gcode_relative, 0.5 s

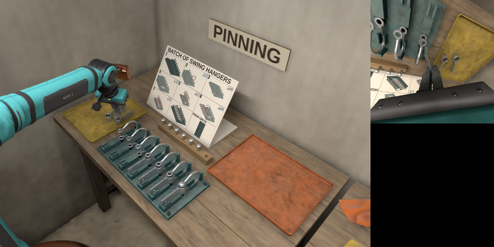R 560 320 146, 22 21 -95, -68 73 0, 4. Base. Camera 258 -609 900, 42 62 -66, 83 -56 0

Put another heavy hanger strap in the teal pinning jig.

G91 G1 X-59.4 Y-112.1 Z-33.4 A2.7 B-2.9 C-24.2 S0.0
